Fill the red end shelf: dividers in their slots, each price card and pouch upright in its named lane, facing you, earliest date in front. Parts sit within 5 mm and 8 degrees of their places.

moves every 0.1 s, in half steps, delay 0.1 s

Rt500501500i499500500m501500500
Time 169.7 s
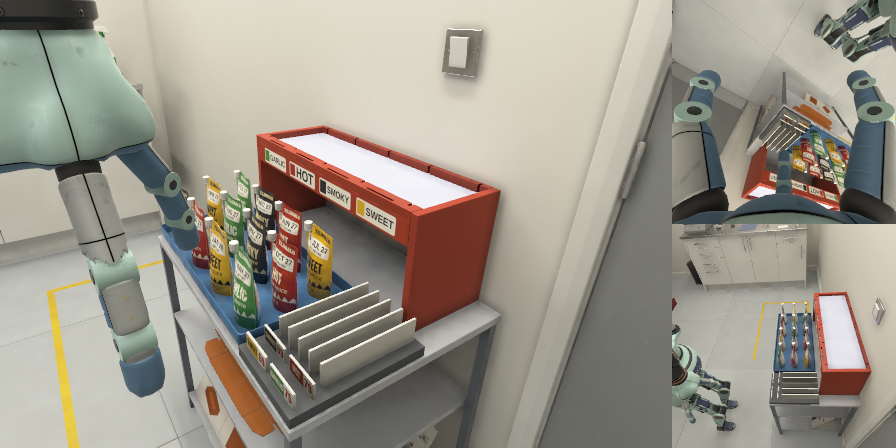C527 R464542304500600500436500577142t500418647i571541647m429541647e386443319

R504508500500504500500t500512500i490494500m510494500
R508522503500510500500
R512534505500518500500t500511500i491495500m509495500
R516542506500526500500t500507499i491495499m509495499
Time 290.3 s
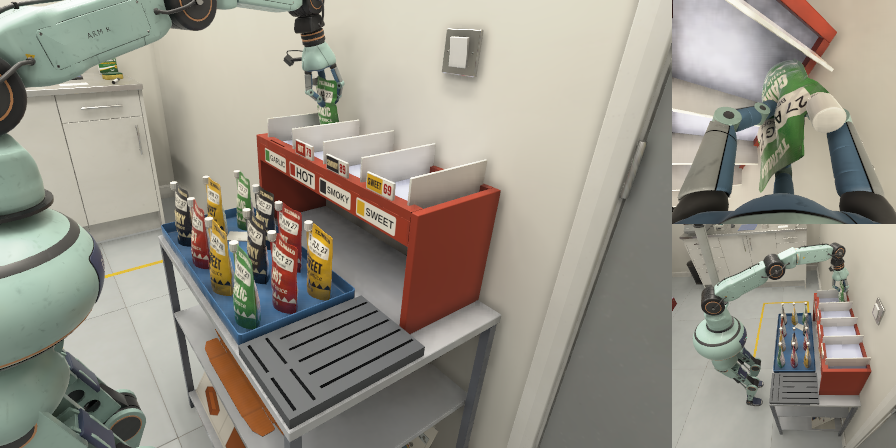C527 R496554547523596516579472555017t500483646i513508646m484508646e429496467

hold
hold
hold
R500500498500494500500
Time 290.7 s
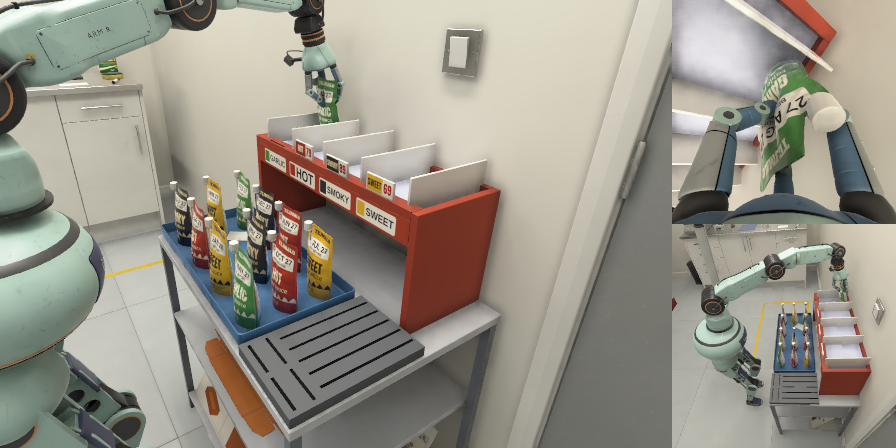C527 R496554547523596516579472555017t500483646i513508646m485508646e429496467

R500502496500490500500
R500504496500492500500
R502504498
R500512498
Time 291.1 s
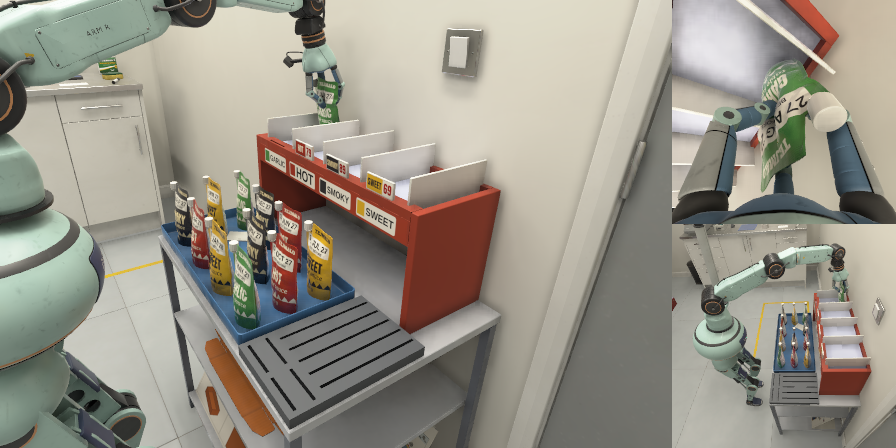C527 R496555547522596517576472559017t500483646i514508646m485508646e429495467

R500516500
R500508500
hold
hold
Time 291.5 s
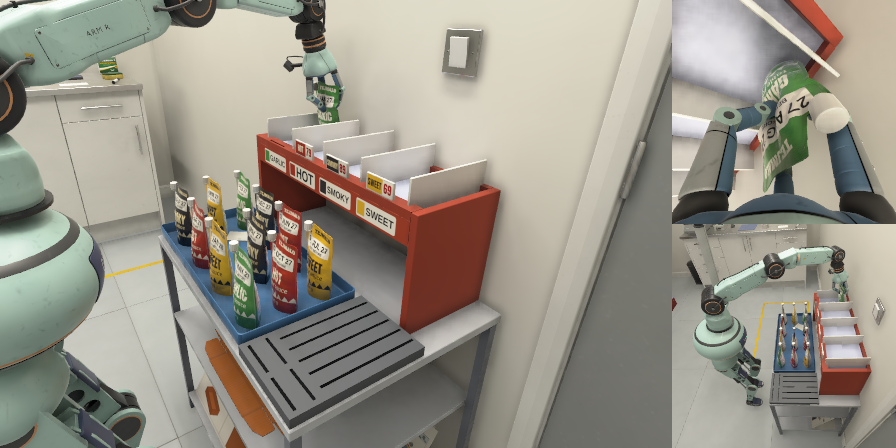C527 R496557547522596517576472559016t500484646i513508646m485508646e429495466

R500502500500498500500
hold
R500502500t500505497i492495495m507496496
Rt500495500i503501499m498502499
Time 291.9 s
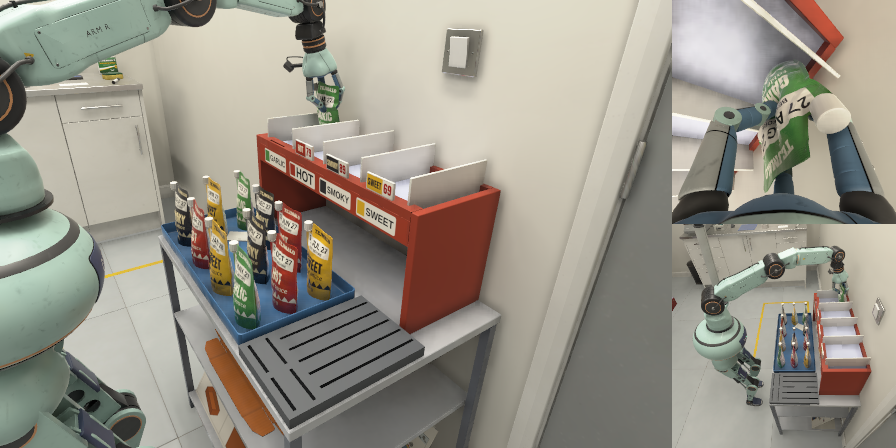C527 R496557547522596517575472560016t500484646i513509646m485508646e429495466

Rt500485501i513507500m488507501
Rt500483501i515508500m486508501
Rt500485500i514507500m486508501
Rt500492500m493504500
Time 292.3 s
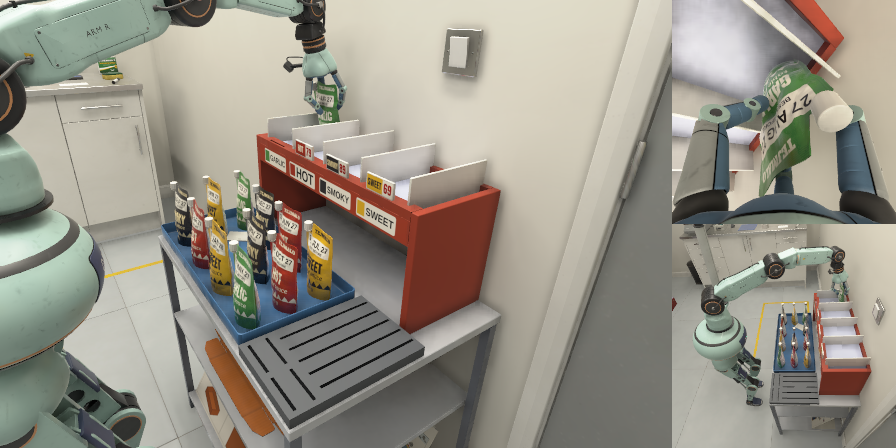C527 R496558547522596517575472560043t500469647i525515646m475515647e429495466

Rt500498500i504501500
Rt500501500m501500500
Ri500499500
Ri499499500
hold
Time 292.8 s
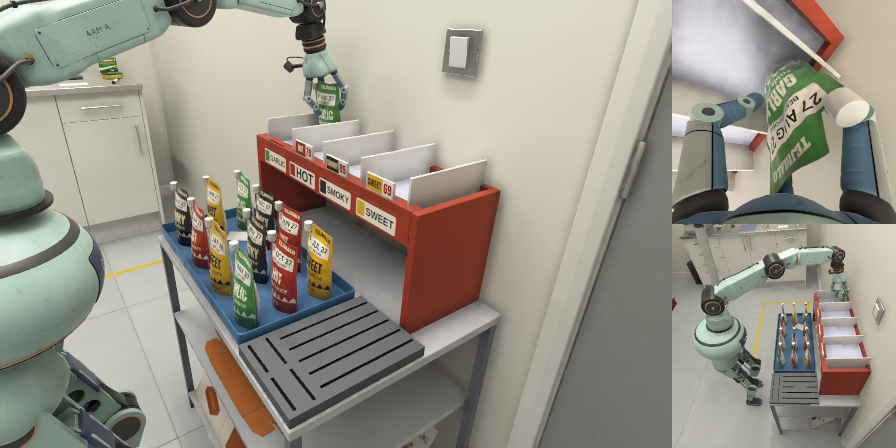C527 R496558547522596517575472559053t500466646i530518646m470517647e429495466

Ri499498500
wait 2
R500498500
R508486505502500498500
R515472510502500496500
